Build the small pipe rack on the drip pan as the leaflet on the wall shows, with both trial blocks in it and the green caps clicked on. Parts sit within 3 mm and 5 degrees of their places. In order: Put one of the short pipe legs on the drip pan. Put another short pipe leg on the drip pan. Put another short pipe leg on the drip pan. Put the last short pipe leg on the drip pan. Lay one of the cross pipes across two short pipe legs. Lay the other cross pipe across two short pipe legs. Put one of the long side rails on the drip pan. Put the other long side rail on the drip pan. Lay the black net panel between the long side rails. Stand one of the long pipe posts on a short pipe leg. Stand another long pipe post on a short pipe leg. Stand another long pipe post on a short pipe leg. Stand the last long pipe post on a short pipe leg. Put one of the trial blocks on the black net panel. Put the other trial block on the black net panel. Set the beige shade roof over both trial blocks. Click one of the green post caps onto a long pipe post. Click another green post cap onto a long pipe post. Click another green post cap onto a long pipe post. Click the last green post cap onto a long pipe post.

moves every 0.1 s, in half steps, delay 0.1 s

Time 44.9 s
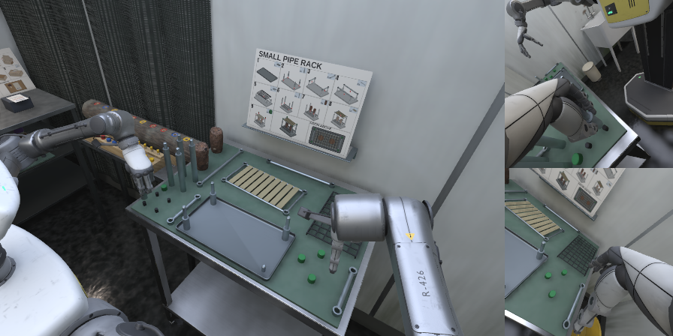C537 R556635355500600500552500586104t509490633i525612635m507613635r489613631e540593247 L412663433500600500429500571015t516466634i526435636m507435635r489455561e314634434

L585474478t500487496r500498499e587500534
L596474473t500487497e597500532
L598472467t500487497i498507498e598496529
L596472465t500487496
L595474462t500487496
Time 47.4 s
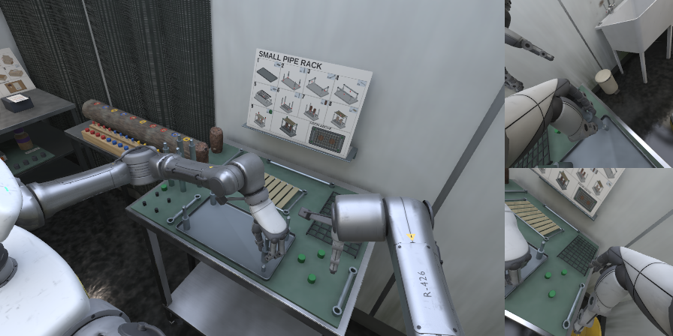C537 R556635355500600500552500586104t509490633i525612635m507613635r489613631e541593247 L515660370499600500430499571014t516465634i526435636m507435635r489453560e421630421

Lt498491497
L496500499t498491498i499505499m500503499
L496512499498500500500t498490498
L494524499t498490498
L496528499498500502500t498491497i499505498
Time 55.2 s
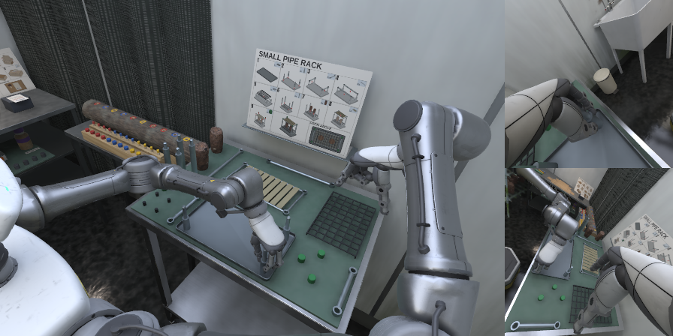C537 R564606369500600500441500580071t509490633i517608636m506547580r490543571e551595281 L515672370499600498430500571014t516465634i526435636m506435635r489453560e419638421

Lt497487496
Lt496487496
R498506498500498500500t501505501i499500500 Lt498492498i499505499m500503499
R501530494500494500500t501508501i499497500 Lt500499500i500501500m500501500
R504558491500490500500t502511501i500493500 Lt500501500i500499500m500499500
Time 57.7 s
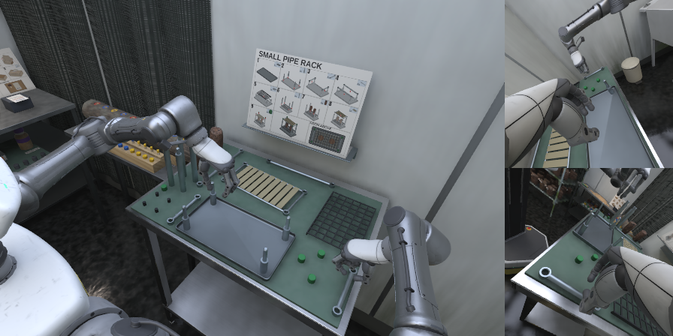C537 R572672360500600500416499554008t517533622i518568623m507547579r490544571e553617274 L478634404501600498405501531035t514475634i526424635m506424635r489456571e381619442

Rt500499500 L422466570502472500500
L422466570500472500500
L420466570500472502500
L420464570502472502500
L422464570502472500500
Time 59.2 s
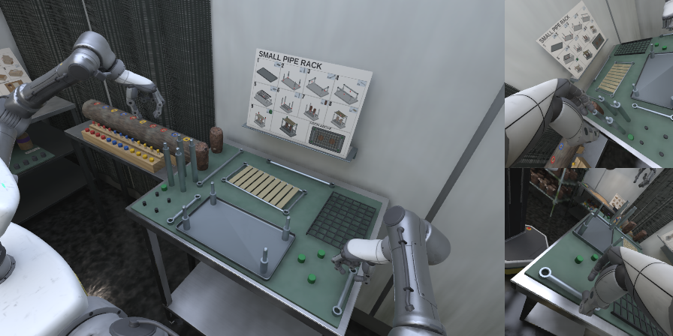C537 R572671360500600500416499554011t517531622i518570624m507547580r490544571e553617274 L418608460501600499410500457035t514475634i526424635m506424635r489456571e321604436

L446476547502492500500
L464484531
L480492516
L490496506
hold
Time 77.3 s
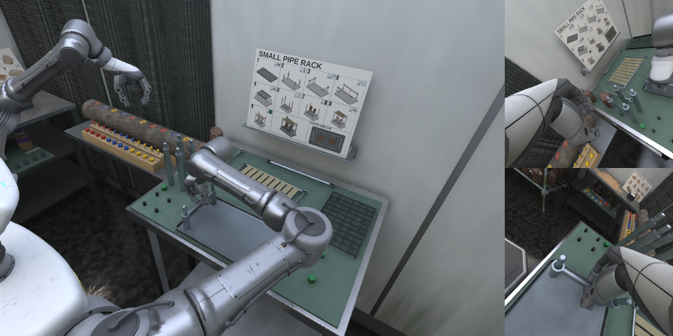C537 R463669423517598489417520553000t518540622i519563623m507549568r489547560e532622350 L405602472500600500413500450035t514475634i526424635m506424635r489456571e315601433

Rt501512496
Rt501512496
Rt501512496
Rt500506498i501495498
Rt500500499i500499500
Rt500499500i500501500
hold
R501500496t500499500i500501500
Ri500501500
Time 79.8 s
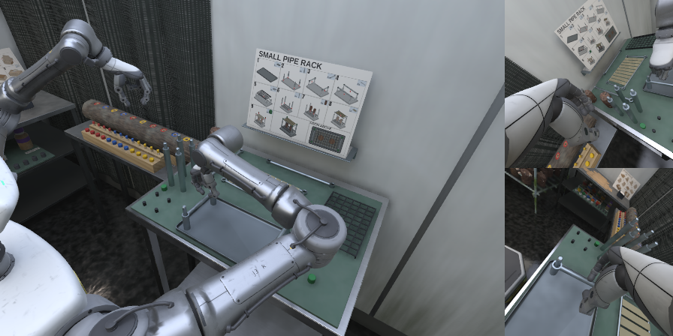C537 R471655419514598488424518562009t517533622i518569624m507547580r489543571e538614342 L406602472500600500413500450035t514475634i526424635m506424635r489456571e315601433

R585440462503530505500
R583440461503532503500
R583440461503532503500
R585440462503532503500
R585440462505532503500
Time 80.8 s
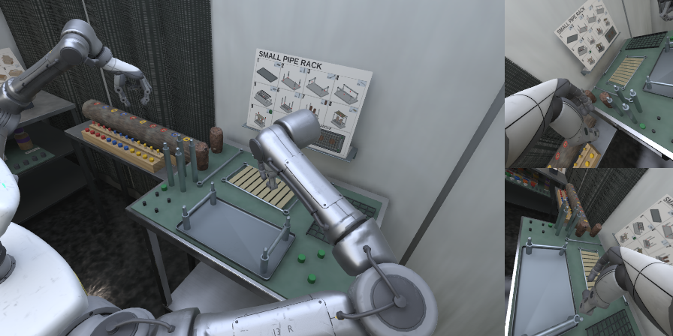C537 R517623399501600494472506596009t517533622i518569624m507547580r489543571e552598299 L406602472500600500413500450035t514475634i526424635m506424635r489456571e316601433

R585440462506532499500
R583440461504532499500
R576444462504528499500
R567450468504520499500
R553460475502512498500
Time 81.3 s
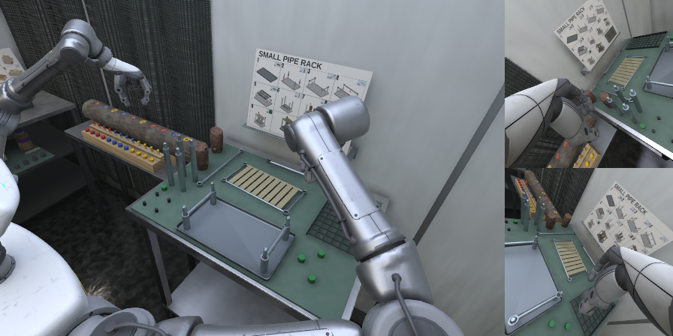C537 R539608389499600499500501600009t517533622i518569624m507547580r489543571e551593284 L406602472500600500413500450035t514475634i526424635m506424635r489456571e316601433

R532474485
R516486491
Re499494504
hold
hold
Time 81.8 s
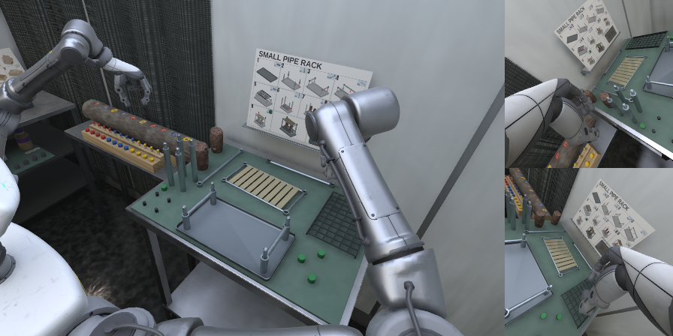C537 R548602386500600500505500600009t517533622i518569624m507547580r489543571e550591282 L406602472500600500413500450035t514475634i526424635m506424635r489456571e316601433

hold
hold
hold
R496498499
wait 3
B502503500
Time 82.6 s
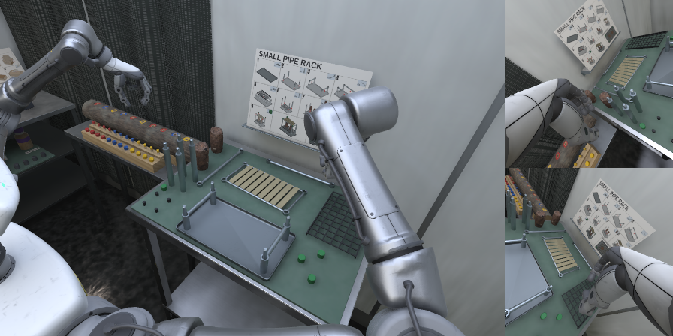C537 R547602386500600500505500600009t517533622i518569624m507547580r489543571e550590282 L406602472500600500413500450035t514475634i526424635m506424635r489456571e316601433

B509512500
B518525500
B526536500
B531542500
B532543500
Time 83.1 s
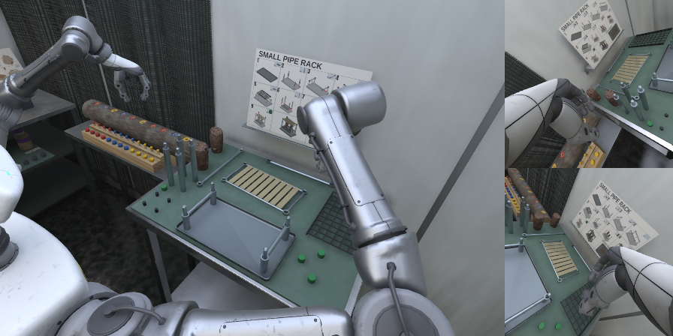C537 R543602396499600501505499600009t517533622i518569624m507547580r489543571e545590293 L402602482500600501413500450035t514475634i526424635m506424635r489456571e311602444

B529539499
B523530499
B514518500
hold
hold
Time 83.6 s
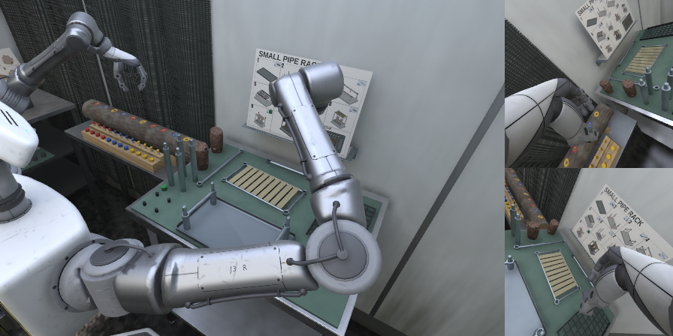C537 R534602419500600500505500600009t517533622i518569624m507547580r489543571e537590313 L392603505501600500413500450035t514475634i526424635m506424635r489456571e303601465

hold
hold
hold
hold
hold
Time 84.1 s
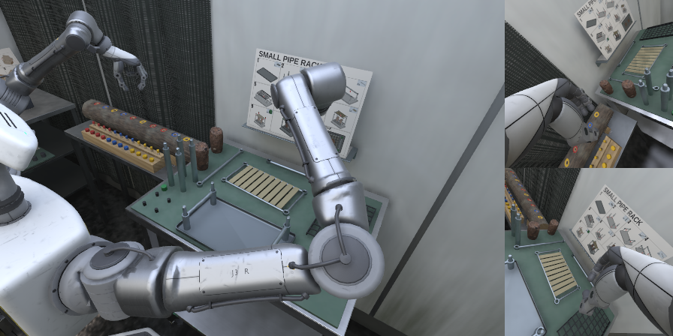C537 R534602417500600500505500600009t517533622i518569624m507547580r489543571e537590313 L393602503500600500413500450035t514475634i526424635m506424635r489456571e303601465

hold
hold
Lt499502501i499496502m500502499
Lt498512502i497486503m499515489
R498500500 Lt496524501i495474501m499526470
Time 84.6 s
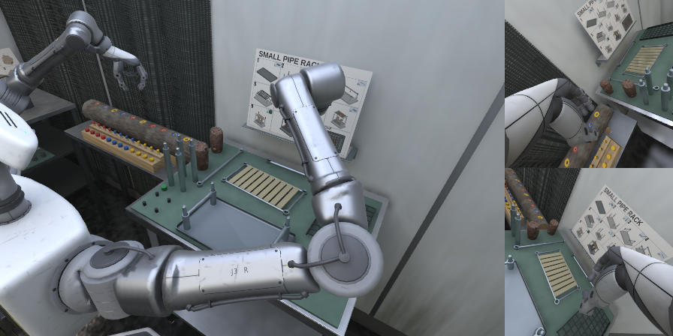C537 R534602417500600500505500600009t517533622i518569624m507547580r489543571e537590313 L393602504500600500413500450035t514475634i526423636m506425635r489456571e303601465

Lt495530499i493471498m500524458
R498498498 Lt496524497i493478496m501514462
L498498498m501504478
Lm501502491
Lm500500494
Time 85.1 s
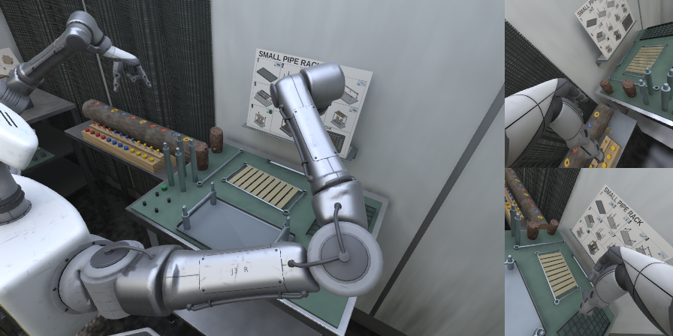C537 R534602418500600500505500600009t517533622i518569624m507547580r489543571e537590313 L393602504500600500413500450070t509508634i517390635m506453587r489456571e303601465

L500500498t501497500i499500500
L515510497500506500500t501494500i500503500
L536522496500514500500t501491500i500506500
L559538495500524500500t501490500i500509500
L577552493500530500500t502490501i500510500
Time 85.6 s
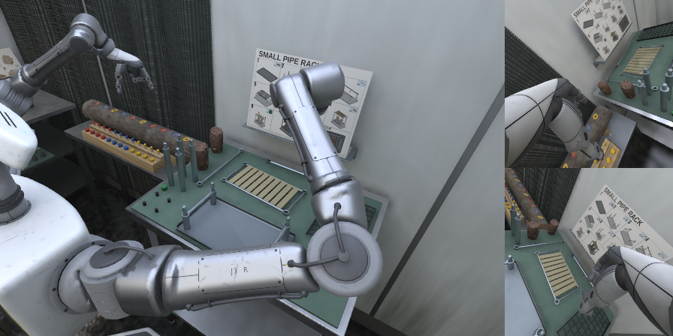C537 R534602418500600500505500600009t517533622i518569624m507547580r489543571e537590313 L397605504500600500411500455063t510503633i516395636m506453581r489456571e305603467

L586558491500534500500t502489497i500510497
L588558491500534500500t502489494i500511494
L586558491500534498500t503489490i500510491
L586556493500534498500t502490491i500510491
L586558493502534498500t502490494i500510494
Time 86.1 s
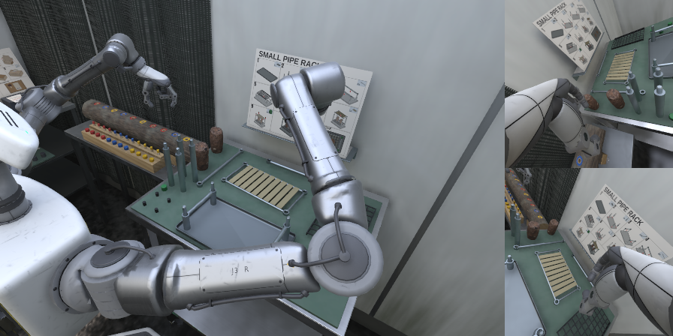C537 R534602418500600500505500600009t517533622i518569624m507547580r489543571e537590313 L420620502500600500401500484037t513486628i516412630m506453581r489456571e323613474

L588556491502534498500t502491497i501510497
L588558493500534500500t501494499i501510499
L588556493500534500500i501505500
L588558493500534498500t501498500i501505500
L586558493502534498500t500497500
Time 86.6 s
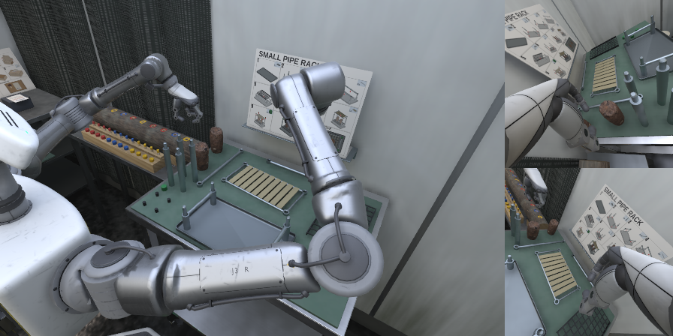C537 R534602418500600500505500600009t517533622i518569624m507547580r489543571e537590313 L442635501499600499401499513019t516475622i517426624m506453581r489456571e346621477

L584560492502534498500i500503500
L582562492500532498500t501496500
L576570493500528498500t500499500i500502499
L563578494502522498500t500496499i501506498m500500498r500500499
L550578497502514498500t500499500i500501500m500499500r500500501
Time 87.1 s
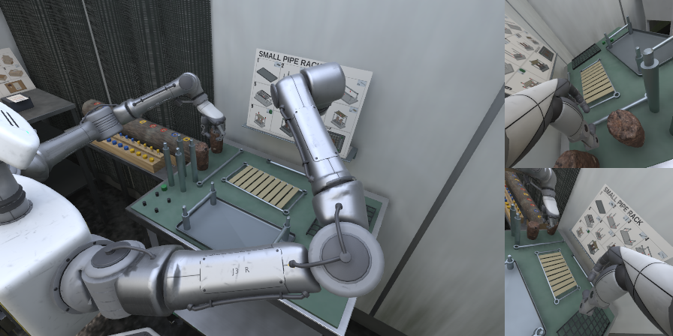C537 R535602418500600500505500600009t517533622i518569624m507547580r489543571e537590313 L468654499500600499411500546013t516471622i518429624m506454580r489456571e373626472

L540570497502508500500t500498500i500502500m500499500r500501500
L523550497i499497501r500500501
L511530498
L502512500
hold
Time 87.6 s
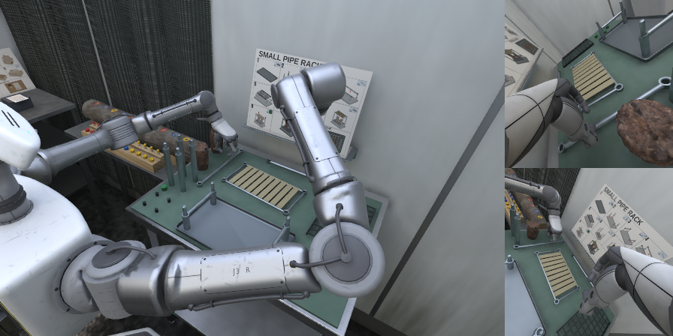C537 R535602418500600500505500600009t517533622i518569624m507547580r489543571e537590313 L478671499499600500415499552011t517469622i518430624m506453580r489456571e386631467

hold
hold
hold
L495498497e502494498
Le502494498
hold
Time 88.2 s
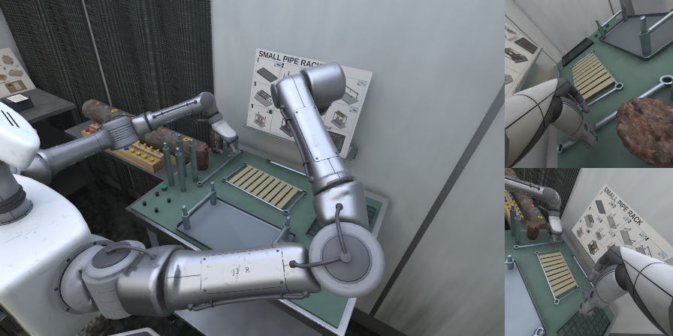C537 R535602418500600500505500600009t517533622i518569624m507547580r489543571e537590313 L478671498499600500415499552011t517469622i518429624m506453580r489456572e386631467

hold
L486474499500496498500t500503501i500497500
L475448501500492498500t499506501i499494500
L461426501500488500500t499506500
L449412501498482500500
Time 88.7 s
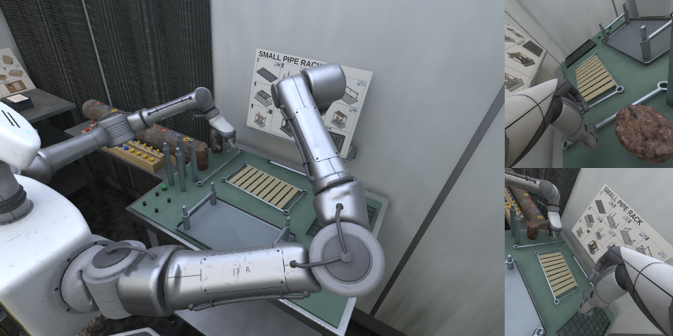C537 R535602418500600500505500600009t517533622i518569624m507547580r489543571e537590313 L475664499500600501413500549017t516472623i517425624m506453580r489456572e382629469

L432414503498476500500
L417426504498470500500e408478526
L408434506498466500500
L405436505498466500500
L405438505498466500500
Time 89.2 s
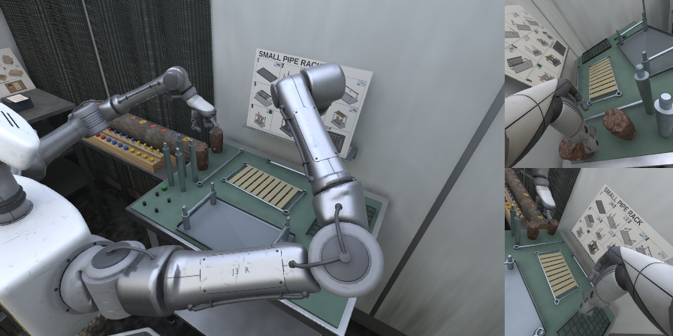C537 R534602418500600500505500600009t517533622i518569624m507547580r489543571e537591313 L455643500501600501403500524021t516475622i517423624m506453580r489456572e358624476

L405440505498466502500
L405440505498466502500
L406440505498466502500
L406438505500464500500
L405438505500464500500
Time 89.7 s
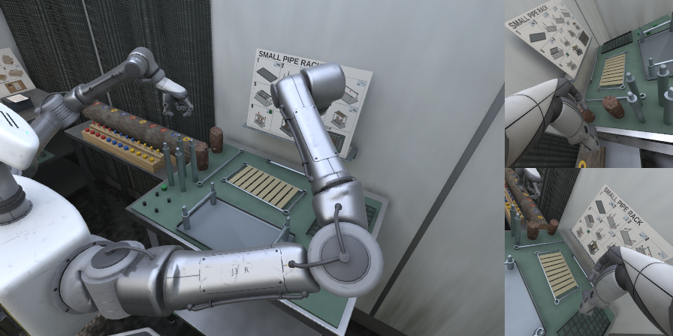C537 R534602418500600500505500600009t517533622i518569624m507547580r489543571e537591313 L430627502500600500400500492021t516475622i517423624m506453580r489456572e333618476

L405438505498466502500
L407440503498466502500
L407440503500466500500
L408440506500468500500
L417444504500474502500
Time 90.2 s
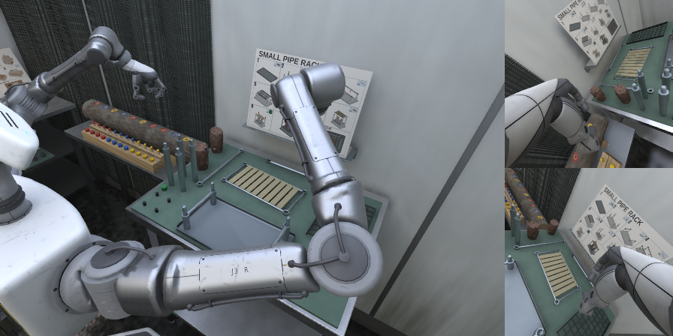C537 R534602418500600500505500600009t517533622i518569624m507547580r489543571e537591313 L405611503501600500408501460021t516475622i517423624m506453580r489456572e312608470

L428452502500482502500
L451466501500490502500
L471480502
L488492499
L496498499500500500500
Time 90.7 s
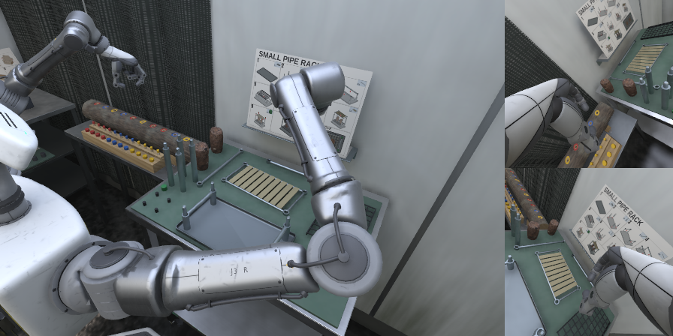C537 R534602418500600500505500600009t517533622i518569624m507547580r489543571e537591313 L391602504500600500414500450021t516475622i517423624m506453580r489456572e302602465

L498498498
hold
hold
hold
L500500498
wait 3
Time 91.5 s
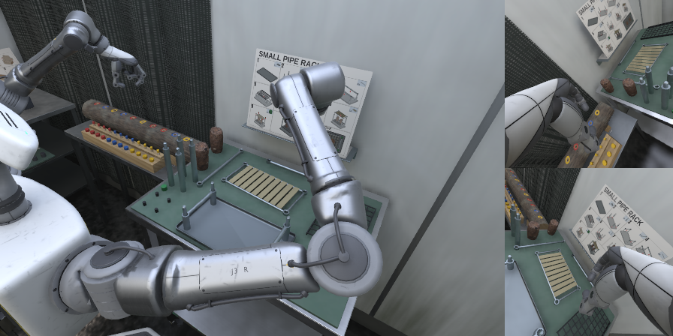C537 R534602418500600500505500600009t517533622i518569624m507547580r489543571e537591313 L391602504500600500414500449021t516475622i517423624m506453580r489456572e302602465

B499497500
B498487500
B496473500
B493460500
B491450499
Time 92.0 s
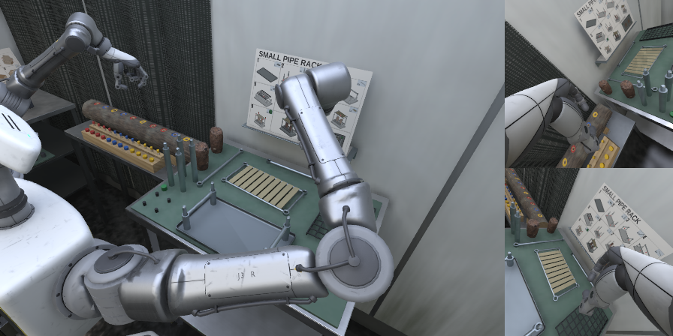C537 R539602414501600500505500600009t517533622i518569624m507547580r489543571e541591310 L395603500501600500414500449021t516475622i517423624m506453580r489456572e306602461

B490443499
L501498496 B489440499
B489442499
B490447499
B492455499
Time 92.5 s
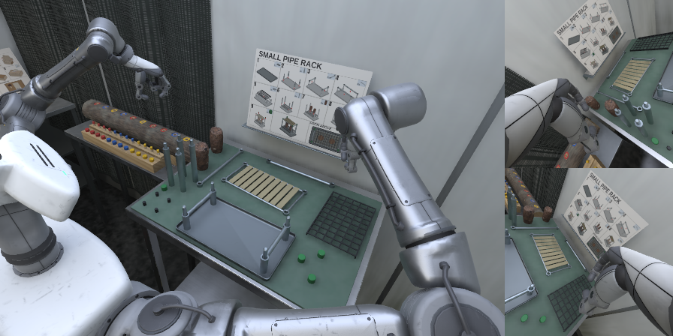C537 R564602391500600500506500600009t517533622i518569624m507547580r489543571e564591289 L421602478500600500414500450021t516475622i517423624m506453580r489456572e329602441

B494466499
B497479499
hold
hold
hold
